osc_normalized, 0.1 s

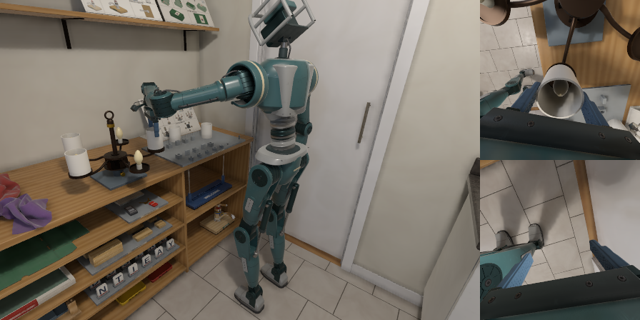R 83 -329 482, 0 0 -100, 0 -100 0, 110. L 491 374 1006, -1 -1 -100, 97 -24 0, 74. Base. Camera -638 1019 1421, 60 -69 -41, -74 -67 5

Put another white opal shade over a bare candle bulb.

[0.000, 0.000, 0.000, 0.000, 0.000, 0.000, -1.00, 0.004, -0.008, -0.012, 0.000, 0.000, 0.000, -0.19, 0.000, 0.000, 0.000]
